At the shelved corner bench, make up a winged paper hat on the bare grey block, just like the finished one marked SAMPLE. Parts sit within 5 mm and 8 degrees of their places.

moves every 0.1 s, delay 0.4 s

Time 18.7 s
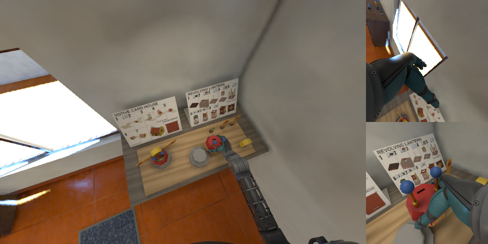C563 R545694304441575530552508585096t516489623i521607623m504607625r488606621e587642182 L406540281523554581595469494096t515512623i521394624m504394625r487393622e369542174 E491563

R493510496499499501500e505501504
R497506498t497510502e506500505
R498503500e504500503
Re502500501
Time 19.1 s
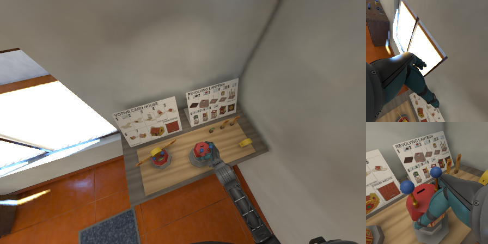C563 R529695295440575528550507587096t516488623i521607623m504606625r488606621e586642180 L406540281523554581595469494096t515512623i521394624m504394625r487393622e369542174 E491563

hold
hold
hold
R502504497501501498500e499499497
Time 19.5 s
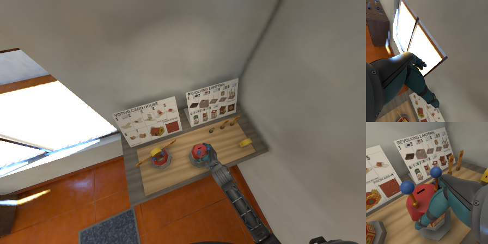C563 R527698294439575527549508587096t515488623i521607623m504606625r488606621e588642182 L406540281523554581595469494096t515512623i521394624m504394625r487393622e369542174 E491563

R503509494501501496500e498499496
R502512495e499500498
R500513498e500501503
R500515501t499510502r501494502e498502504
R500518500e495502503
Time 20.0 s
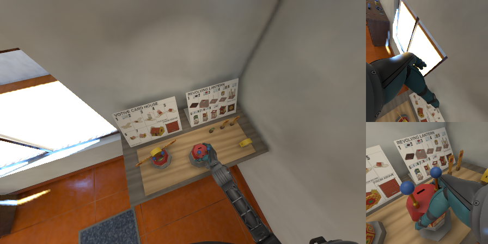C563 R528699294441576528550507587096t514488623i521606623m504606625r488606621e587642181 L406540281523554581595468494096t515512623i521394624m504394625r487393622e369542174 E491563

R500518499e495503503
R499516499t500509502r501495501e499502505
R500513499e502502506
R499510500e503501506
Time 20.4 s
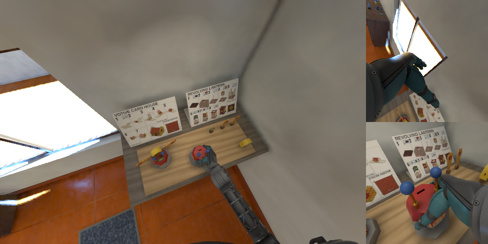C563 R528705293442576528550506587096t514488623i521606623m504606625r488605621e586642182 L406540281523554581595468494096t515512623i521394624m504394625r487393622e369542174 E491563

Re502501504
hold
hold
R499500499500500500500
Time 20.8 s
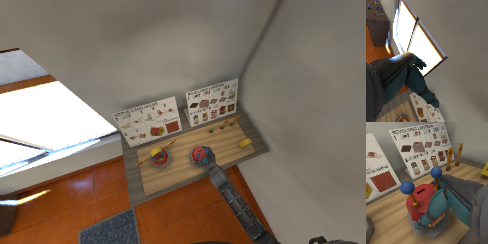C563 R528711293442576528550506586096t515488623i521606623m504606625r488605621e587643184 L406540281523554581595468494096t515512623i521394624m504394625r487393622e369542174 E491563

hold
hold
Rt499507502i500495502m500496500r500496501
Rt500502501i500498501m500499500r500499500
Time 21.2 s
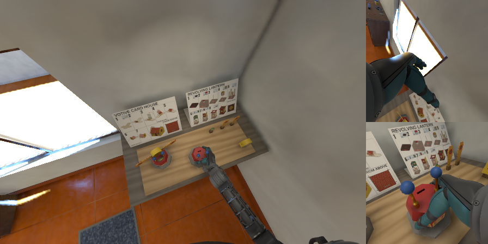C563 R528712293442577528550506586096t515488623i521606623m504606625r488605621e587643184 L406540281523554581595468494096t515512623i521394624m504394625r487393622e369542174 E491563

Rt500499500i500501499m500501499r500501500
Rt500498499i500503498m500503498r500504499
R499501500t500497499i500505497m500505497r500505498
Rt500488494i500514490m500510493r501512493
Rt498489493i500513491m500512492
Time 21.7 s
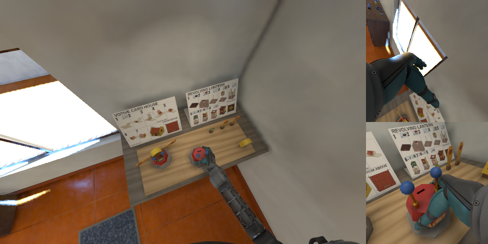C563 R528712293442577528550506586096t515486622i521608623m504606625r487606621e587643184 L406540281523554581595468494096t515512623i521394624m504394625r487393622e369542174 E491563

Rt498494495i500506496m500506496
Rt500499498i500498502r500502499
hold
hold
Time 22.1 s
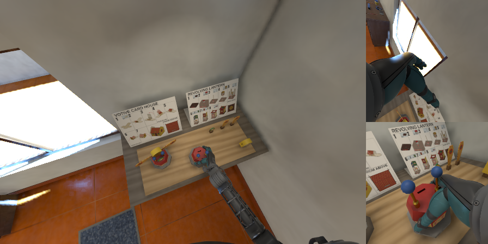C563 R528712293442577528550506586096t515478619i521617617m504614620r488615617e587643184 L406540281523554581595469494096t515512623i521394624m504394625r487393622e369542174 E491563

Ri500499501m500500501
hold
Rt500501500
hold
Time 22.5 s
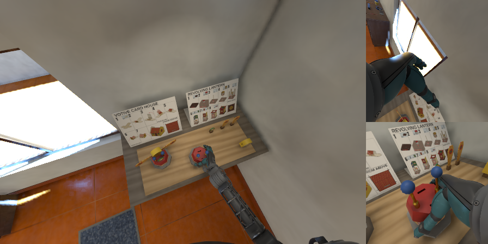C563 R528712293442577528550506586096t515475616i521618616m504618618r488619615e587643184 L406540281523554581595469494096t515512623i521394624m504394625r487393622e369542174 E491563

hold
R506492497
R513482493e519491493
R521473490e528486489
R524469489e531482488
R521472490e526483489
R515480492e519487492
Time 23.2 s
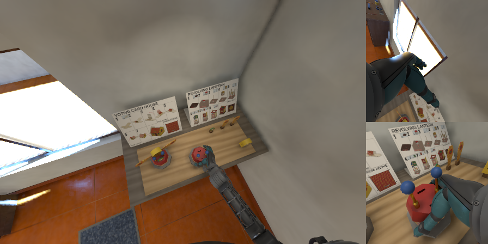C563 R530710292442577528550506586096t515476616i521618617m504618618r488619615e590641182 L406540281523554581595469494096t515512623i521394624m504394625r487393622e369542174 E491563

R507489496e510493496
Re503497500
hold
hold
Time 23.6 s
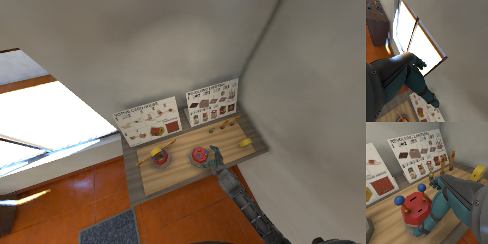C563 R539698288442577528550506586096t515476616i521618617m504618618r488619615e601635178 L406540281523554581595468494096t515512623i521394624m504394625r487393622e369542174 E491563

hold
Rt500501501i499498501m500493501r500498500
Rt502504504i497495504m500468500r499476504
Rt501508506i495491506m501436480r500439492
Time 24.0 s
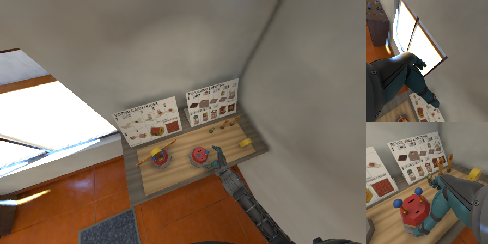C563 R540696287442577528550506586096t515476616i521618617m504618618r488619615e602634178 L406540281523554581595469494096t515512623i521394624m504394625r487393622e369542174 E491563

Rt501510506i495490506m502436459r502427464
Rm501461462r503450452
Rt499505502m501487475r502480461
Rm501497491
Rm500499495r500499494
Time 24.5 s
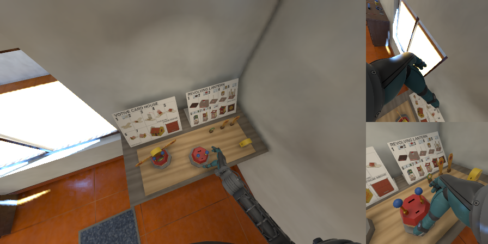C563 R540696287442577528550506586094t516481620i517612621m505569611r487575615e602634178 L406540281523554581595468494096t515512623i521394624m504394625r487393622e369542174 E491563

R500498500t500506501i500495501r500500497
R500488500t500512501i500488501
R501475500t500513501i500488501
R500459501t500513500e514492501
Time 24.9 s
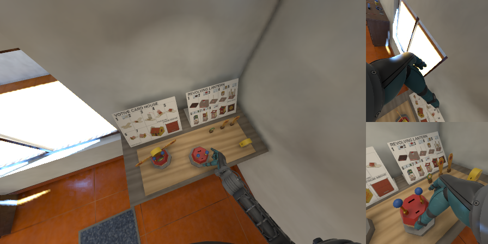C563 R540696287442577528550506586071t515488623i515604624m506544576r490540569e602634178 L406540281523554581595469494096t515512623i521394624m504394625r487393622e369542174 E491563

R500451502500500499500t500513500i500492499e518492505
R501453508500497495500t500513500i500490500
R502464515500493491500t500513500i500490500
R502481523500490488500t500511500i500488500
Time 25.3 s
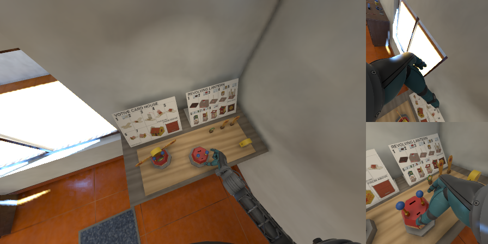C563 R540689287442577528550506586052t515500624i515591626m506544575r490540566e605632177 L406540281523554581595469494096t515512623i521394624m504394625r487393622e369542174 E491563

R502497526499488486500t500509500i500489500
R503505526499488485500t500508500i500488500
R503506526499488485500t500508500i500494500
R503507526499488485500t500502500i500494500
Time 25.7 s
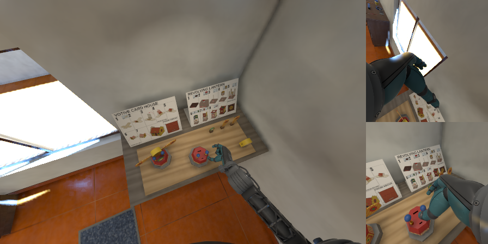C563 R540672291448581525545502589032t515515624i515581626m506544575r490540566e613632188 L406540281523554581595468494096t515512623i521394624m504394625r487393622e369542174 E491563

R503507527499488485500t500503500
R504506526499488485500i500495499e504498540
R503506526499488485500t500507499i500491498m501500498r500500498e502497538
R503507526500487484500t499502500i499500500m501500500r501500500
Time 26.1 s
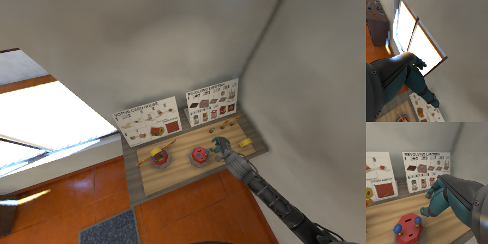C563 R542674302463592516528495596016t515525624i516569626m506544575r490540566e617633206 L406540281523554581595469494096t515512623i521394624m504394625r487393622e369542174 E491563

R502507525499487485500
R503507525499488485500m500500501r500500501
R503507525499488485500t500499500
R502508525499488485500
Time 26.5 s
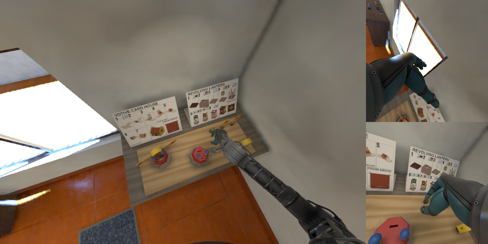C563 R544677313482598510509492599009t515529624i516562625m506544574r490540565e617633222 L406540281523554581595469494096t515512623i521394624m504394625r487393622e369542174 E491563

R502508525500488485500
R503511526500488485500
R505516527499488486500
R509527527499490488500
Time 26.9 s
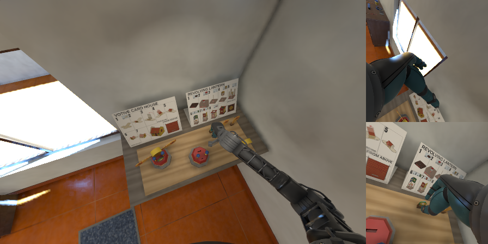C563 R546681323503600507489493599011t515528624i515566626m507544574r490540566e614632234 L406540281523554581595469494096t515512623i521394624m504394625r487393622e369542174 E491563

R512536526500493491500
R510533518
R507522510500499499500
R504513504
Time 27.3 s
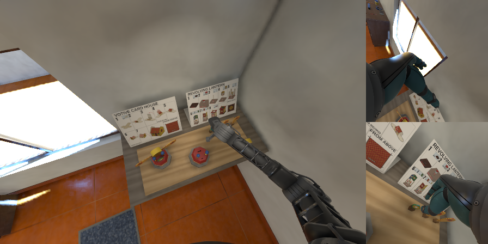C563 R548687334522597508471498596012t515528624i515566626m507544574r490540566e609632244 L406540281523554581595469494096t515512623i521394624m504394625r487393622e369542174 E491563

R503508502
R501504501
hold
hold
